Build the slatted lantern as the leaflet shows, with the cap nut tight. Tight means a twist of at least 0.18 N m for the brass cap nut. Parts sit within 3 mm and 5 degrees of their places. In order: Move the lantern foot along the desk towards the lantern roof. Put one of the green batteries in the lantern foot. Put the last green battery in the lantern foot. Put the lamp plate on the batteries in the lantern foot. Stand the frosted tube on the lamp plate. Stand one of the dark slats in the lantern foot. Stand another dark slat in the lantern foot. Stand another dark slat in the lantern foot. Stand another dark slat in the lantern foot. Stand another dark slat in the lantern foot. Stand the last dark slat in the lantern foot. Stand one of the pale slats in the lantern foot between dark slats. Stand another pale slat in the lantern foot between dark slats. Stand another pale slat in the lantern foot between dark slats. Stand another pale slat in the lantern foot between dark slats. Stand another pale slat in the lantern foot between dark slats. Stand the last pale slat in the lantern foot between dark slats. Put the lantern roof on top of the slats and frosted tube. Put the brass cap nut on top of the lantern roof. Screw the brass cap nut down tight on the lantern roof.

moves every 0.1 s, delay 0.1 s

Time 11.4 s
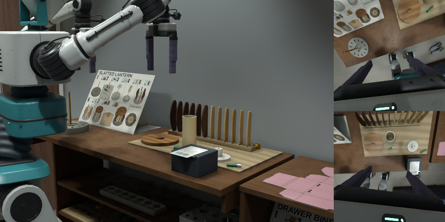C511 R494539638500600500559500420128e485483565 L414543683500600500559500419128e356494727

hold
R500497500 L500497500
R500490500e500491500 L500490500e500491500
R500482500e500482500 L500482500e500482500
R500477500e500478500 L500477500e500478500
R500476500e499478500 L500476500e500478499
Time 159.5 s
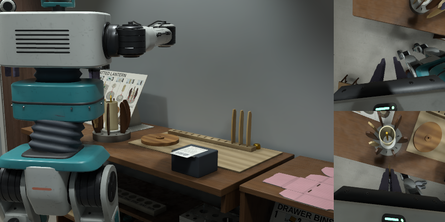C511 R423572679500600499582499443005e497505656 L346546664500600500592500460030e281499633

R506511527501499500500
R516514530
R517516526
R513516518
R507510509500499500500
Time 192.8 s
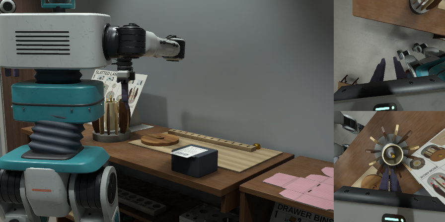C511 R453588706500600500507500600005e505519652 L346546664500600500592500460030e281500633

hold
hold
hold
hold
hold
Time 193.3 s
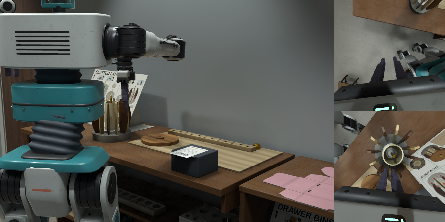C511 R453588706500600500507500600012e506519652 L346546664500600500592500460030e281500633

hold
R500487501500500500506
R500474501
R500469500
R499471501500498500500e497483503
R493477505500491500500
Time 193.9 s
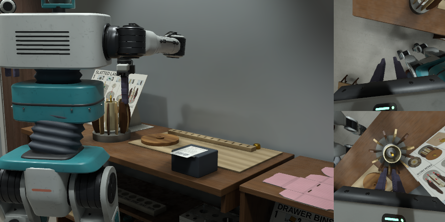C511 R453579706500600500507500600018e506515652 L346546664500600500592500460030e281500633

R487484509500481500500
R484492511500468500500
R484496512500457500500
R485499511500452500500
R485500511500450500500e482495506
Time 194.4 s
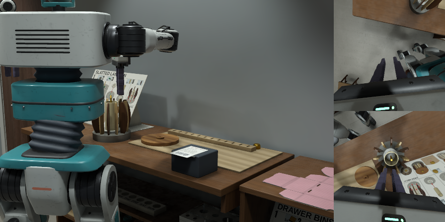C511 R447571710500600500461500592018e498510656 L346546664500600500592500460030e281499632

R486502510501450500500
R486502510501450500500
R486503510500450500500
R486503511500451500500
R485504511501453501500
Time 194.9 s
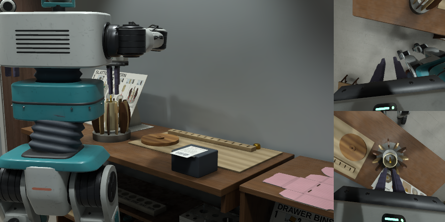C511 R439572716500600499402500522018e487509659 L346546664500600500592500460030e281499632

R485505511501458501500
R486509510501470500500
R488513509500483500500
R494519505500492500500
R498521502e497506500
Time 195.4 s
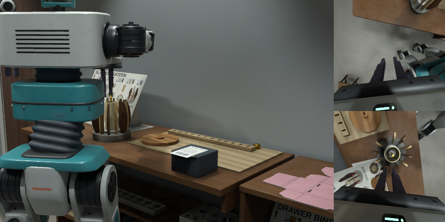C511 R431576722500600499409500458018e474511660 L346546664500600500592500460030e281499632

R499514500e502503499
R498504499501501500494
hold
hold
hold
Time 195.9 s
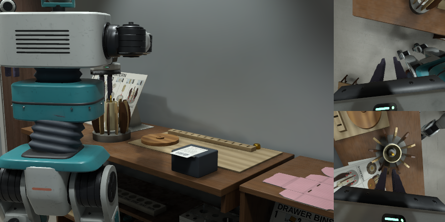C511 R430582722500600500410500456018e474513660 L346546664500600500592500460030e281499632

hold
hold
hold
hold
R500500500500500500496
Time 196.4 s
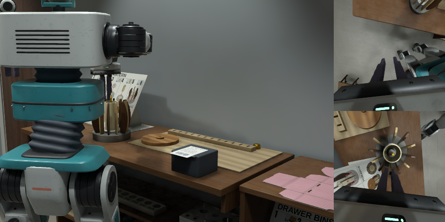C511 R430582722500600500410500457012e474513660 L346546664500600500592500460030e281499632

hold
hold
hold
hold
hold
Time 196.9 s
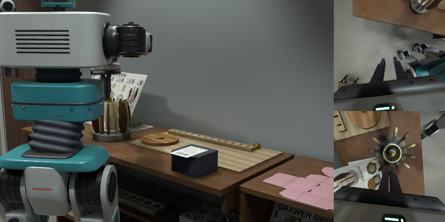C511 R430582722500600500410500457006e474513660 L346546664500600500592500460030e281499632

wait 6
R499500500500500500506
hold
R500500500
hold
hold
hold
hold
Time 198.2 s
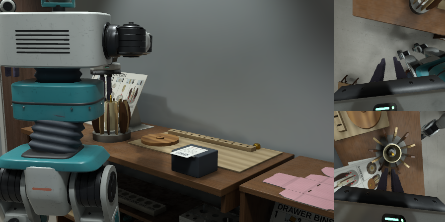C511 R430582722500600500410500457012e474513660 L346546664500600500592500460030e281499632

hold
R500500500500500500488
hold
hold
hold
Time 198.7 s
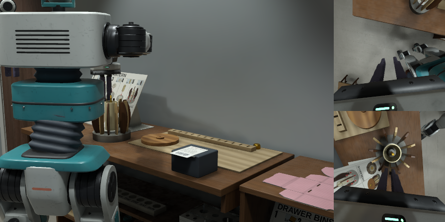C511 R430582722500600500410500457006e474513660 L346546664500600500592500460030e281499632

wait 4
R500499500
R500498500
hold
R500500500
R500502500
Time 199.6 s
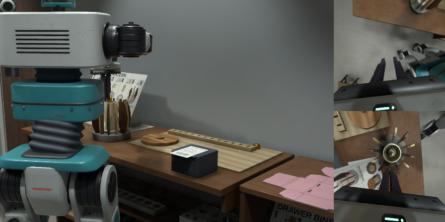C511 R430582722500600500410500456005e474513660 L346546664500600500592500460030e281499632

R500503500
hold
hold
R500501500500500500510
R500501500500500500507
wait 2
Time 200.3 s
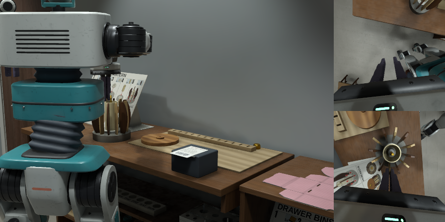C511 R430582722500600500410500457005e474513660 L346546664500600500592500460030e281499632

hold
hold
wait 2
R500487500500500500506
R501475500
R508469496500501500500
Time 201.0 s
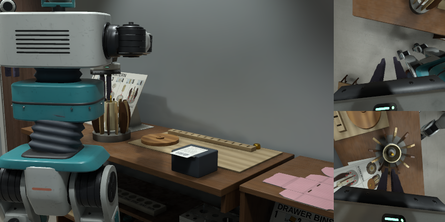C511 R430580722500600500410500457012e474513660 L346546664500600500592500460030e281499632

R516470490500502500540
R528473484500505500540
R537478478499508500500
R538487478499509500500e545495488
R535496479499509500500e541497486
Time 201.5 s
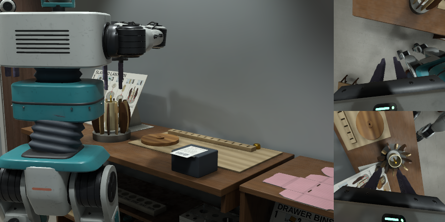C511 R441565715500600501407500463055e490507658 L346546664500600500592500460030e281499632

R534506479499509500500
R536514479499511500500
R538524478499513500500
R538531477499514500500
R538538477499515500500
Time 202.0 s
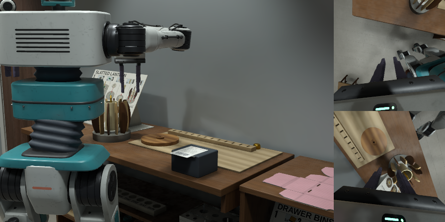C511 R461570703500600501401500483055e513510648 L346546664500600500592500460030e281499632

R537542478499516500500e530515474
R536545478499515500500
R535546479500514500500
R533545480500512500500
R530542482499509500500
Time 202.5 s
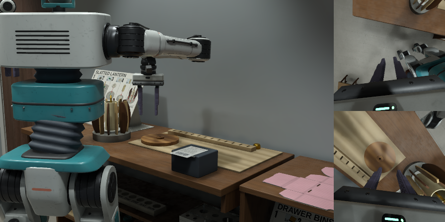C511 R481593691500600500401500512055e529519633 L346546664500600500592500460030e281500632

R522534487500506500500
R514525492500503499500
R507513496500501499500
R502504499
hold
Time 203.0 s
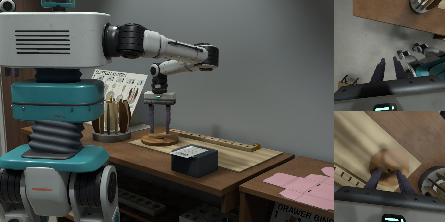C511 R492610684500600500402500522055e534525625 L346546664500600500592500460030e281500632

R500500500
R500502500
R500510500
R500517499
R500513499
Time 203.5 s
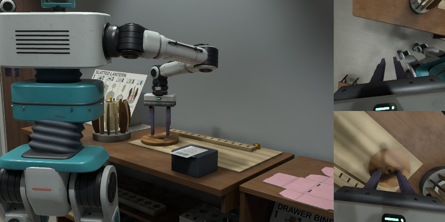C511 R492613684500600500402500522055e534526625 L346546664500600500592500460030e281500632

hold
hold
R500500500500500500473
hold
hold
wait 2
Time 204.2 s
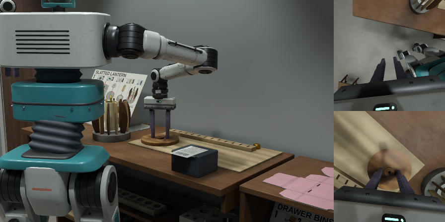C511 R492615684500600500402500522040e533527625 L346546664500600500592500460030e281500632

hold
hold
hold
R500484500500501500490
R500468500500505500500
R499459501500522500500e504482500
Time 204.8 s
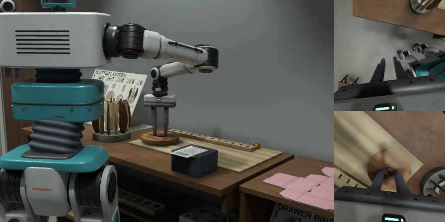C511 R492610684500600500403500523035e534526624 L346546664500600500592500460030e281500632

R498458501500541500500
R498460503500549500500
R497465503499550500500
R497469503499551500500
R496472504500551500500e498490505
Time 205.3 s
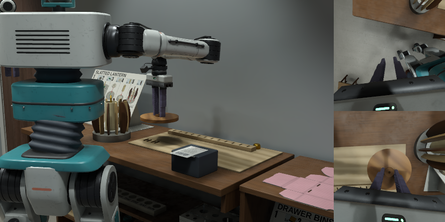C511 R491589685500600500449500586035e535519624 L346546664500600500592500460030e281500632

R495473504500551500500e498489505
R495474505500551500500e496492507
R494476506500551500500e495493508
R493477507500551500500e494492509
R491478508500550500500e492490512
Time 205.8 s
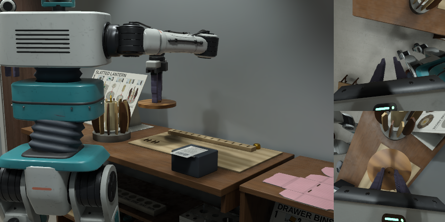C511 R488575688500600500543500590035e534514628 L346546664500600500592500460030e281499632

R490479510500548500500
R489482511500547500500
R487484512500546501500
R486488512500544501500
R486492513500542500500
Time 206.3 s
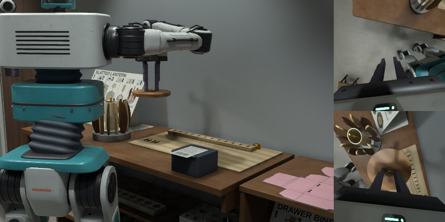C511 R482565694500600500598500522035e528510635 L346546664500600500592500460030e281500633

R484495515500543500500e484495516
R482496517501545500500e482496517
R480498520501547500500e479498518
R478501522500549500500e475499519
R475502523500548500500e473497518
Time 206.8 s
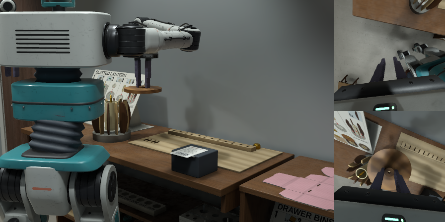C511 R472563703500600500580500440035e519509644 L346546664500600500592500460030e281499632

R474503524501544500500
R478505521501531500500
R483507516501518500500
R491506509501508500500
hold
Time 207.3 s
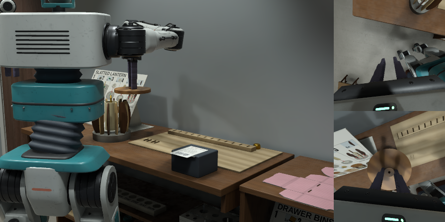C511 R461565714500600500532500405035e504508653 L346546664500600500592500460030e281500633

hold
hold
R487500495
R474500491
R466500489
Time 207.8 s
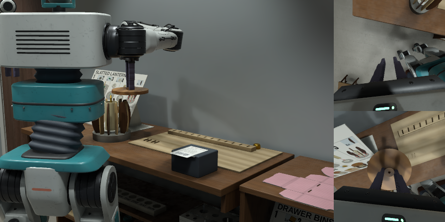C511 R457566713500600500532500405035e503509654 L346546664500600500592500460030e281500633

R465500488
R466500488
R471501490e486499505
R480505494e492500502
R489509497
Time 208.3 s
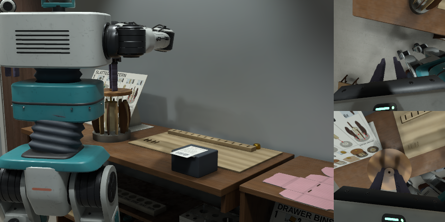C511 R439567707500600500532500405035e495510657 L346546664500600500592500460030e281500633

R496507498
hold
hold
hold
R500502500
R500504501
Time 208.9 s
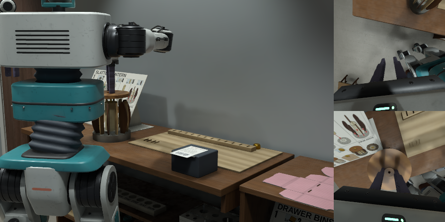C511 R438569707500600500532500405035e493510657 L346546664500600500592500460030e281500632

R500505501
R500505500
R500503500500501500500
hold
R500499500
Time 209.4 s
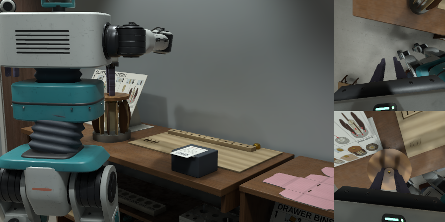C511 R438571707500600500531500405035e493512657 L346546664500600500592500460030e281500632

hold
R500500500
R500504500
R500508500
R500508500
R500507499
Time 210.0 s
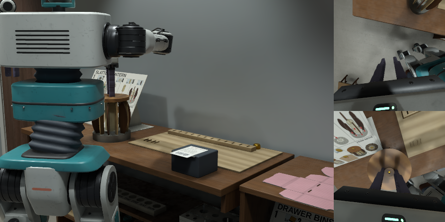C511 R438573707500600500531500405035e493513657 L346546664500600500592500460030e281500632

R500506499
R500505500
hold
hold
R500501500500500500513
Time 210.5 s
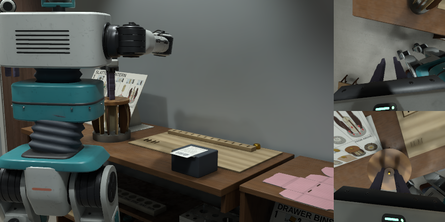C511 R438576707500600500531500405035e494514657 L346546664500600500592500460030e281500632

hold
hold
hold
hold
hold
R501488500
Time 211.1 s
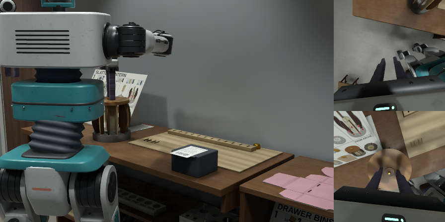C511 R438576707500600500531500405048e494514657 L346546664500600500592500460030e281500632

R504478500
R514480499500499500500
R527490496500499500495
R543499495500499500500e536498485
R556507494500498500500e541501481
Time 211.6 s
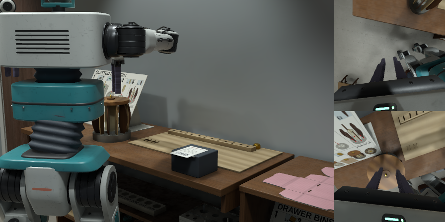C511 R446569706500600501532501405048e499511655 L346546664500600500592500460030e281500632

R561511494499498500500e542506476
R562515493499498500500e540508473
R563517493500497500500e538506471
R563516493500497500500
R562516492499497499500
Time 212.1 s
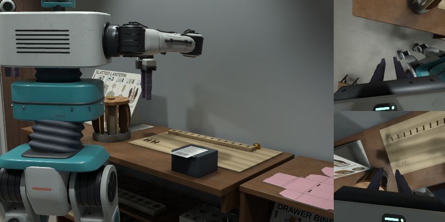C511 R480576702499600501537501407043e521514641 L346546664500600500592500460030e281499632

R562516492499497499500
R561516489500497500500
R561516486500497500500
R560516483500497499500e519500471
R559516480500497499500e518498469
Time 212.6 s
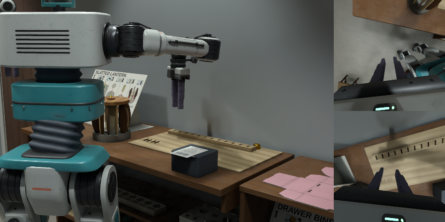C511 R514585696499600500542500409043e535517625 L346546664500600500592500460030e281500632

R558516476500497500500
R557517474500497500500
R556516472500497499500
R555516469500497499500
R554516468500497500500
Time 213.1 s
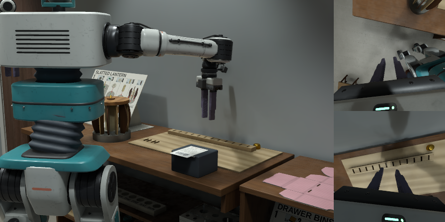C511 R546594681500600500548500412043e543517608 L346546664500600500592500460030e281500632

R554516468500497500500
R553516468500497499500
R553516468500498499500
R551517470500498500500
R547517473e500502501
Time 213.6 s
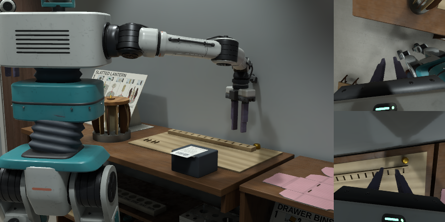C511 R576603663499600500552500415043e546518597 L346546664500600500592500460030e281499632

R536517479500499499500
R524514486
R511509493
hold
hold
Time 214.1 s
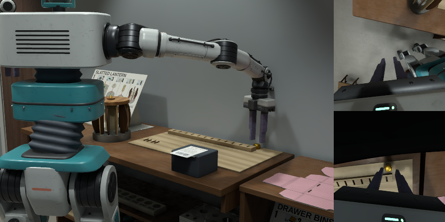C511 R590610655499600500553500415043e546520598 L346546664500600500592500460030e281500632

hold
R501507503
R502514505500499500500
R501517504
R500515502
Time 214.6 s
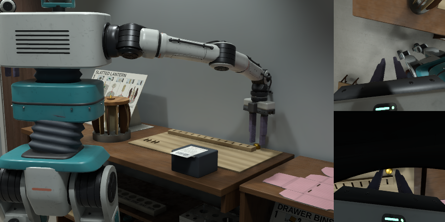C511 R590614656500600500554500416043e545522600 L346546664500600500592500460030e281500632

R500509501
R500503500
hold
R500499499500500500460
R500500500500500500460
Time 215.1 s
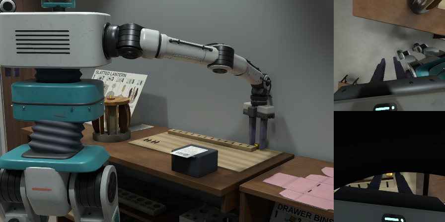C511 R590617656500600500554500416043e544524603 L346546664500600500592500460030e281500632

R500500500500500500460
R500500500500500500467
R500500500
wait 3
R498488501
R493476502500499500500
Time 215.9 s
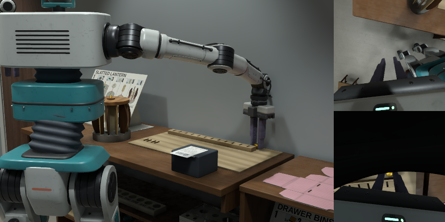C511 R590617656500600500554500416028e544524603 L346546664500600500592500460030e281500632

R479471506500491500500
R464472511500480500500
R452474516500469500500
R445476518499460501500
R442479519499454501500
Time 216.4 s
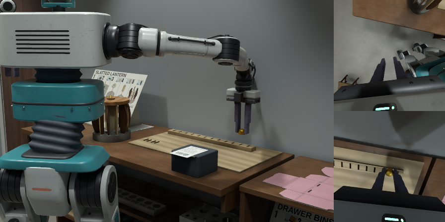C511 R572602662501600500580499441028e547517593 L346546664500600500592500460030e281500633

R442481519499451501500e499496506
R444482518500449501500e499495510
R446483517500449501500
R449485516500449501500
R452485516499449501500
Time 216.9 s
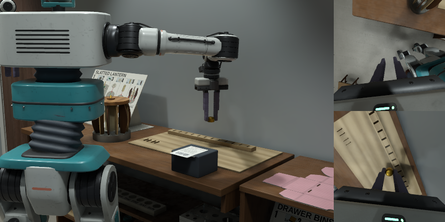C511 R542592672501600500595499531028e547515597 L346546664500600500592500460030e281499632

R453485516499449501500
R453485515500449501500
R454485515500449500500e492497525
R455485515500449500500e490495528
R455485515500449501500
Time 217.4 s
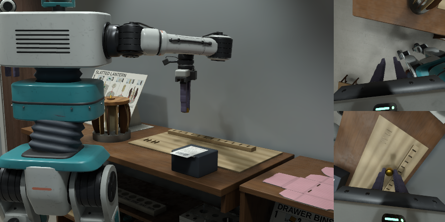C511 R516583681501600500526500596028e543515609 L346546664500600500592500460030e281499632

R454486515500449501500
R454485515500449501500
R453485515500449500500
R452485516501449500500e477493534
R450485516501449501500e474490534
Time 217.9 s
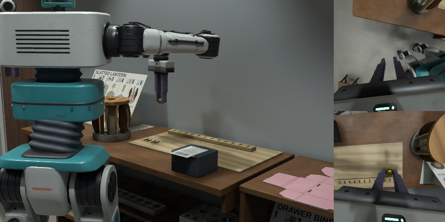C511 R490575689500600500434501575028e535514626 L346546664500600500592500460030e281499632

R448484517500449501500
R445484518500449501500
R442486519501451500500
R440489519501453500500
R442493519501459501500
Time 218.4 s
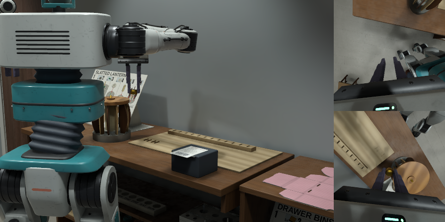C511 R460567699500600499401500489028e516510646 L346546664500600500592500460030e281500633

R446498518501467501500e454496523
R459505514501478500500e463498516
R474509509501489500500e476501509
R488508504501496501500
hold
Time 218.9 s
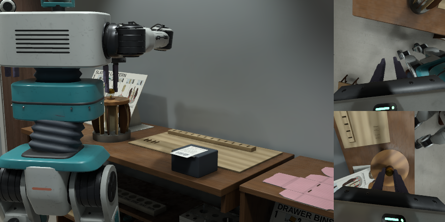C511 R438569707500600500415500447028e494509657 L346546664500600500592500460030e281499632

R501500500
hold
R500500500500499500500
R500502500500495500500
R500503500500491500500
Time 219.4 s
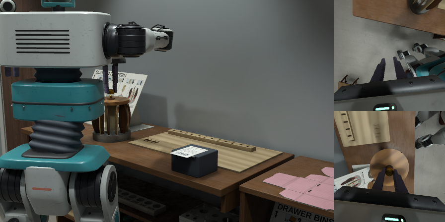C511 R437569707500600500416500445028e494509657 L346546664500600500592500460030e281499632

R501505500500493500500
R500506500
R500507500
R500507500
hold
